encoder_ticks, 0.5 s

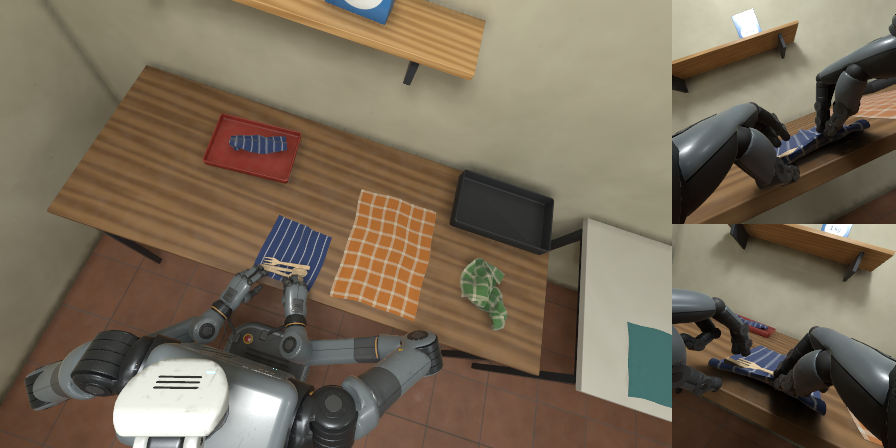R joints 50 52 -119 127 -49 -82 139, 363 -16 48, 47 39 -79, 85 2 52, 0, tips 15 38 125, 24 50 125, 6 50 125, -14 42 56. L joints -31 45 -43 121 -100 -30 134, 345 66 41, 60 -38 -71, -76 1 -65, 40, tips 17 -18 124, 26 -75 124, 6 -75 125, -13 -40 67. Torso joints 705. Base. Camera 201 -104 1146, 35 0 -94, 30 -95 11
2621,2644,697,3492,1493,1119,3627,0,15,38,125,24,50,125,6,50,125,-14,42,56,1699,2562,1558,3428,906,1705,3569,40,17,-18,124,26,-75,124,6,-75,125,-13,-40,67,705,0,0,2048

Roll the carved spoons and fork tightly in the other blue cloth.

2634,2663,709,3519,1536,1145,3617,0,17,51,121,23,44,123,6,46,122,-13,42,57,1737,2582,1530,3400,832,1660,3658,40,17,-18,124,26,-75,124,6,-75,125,-13,-40,67,705,0,0,2048
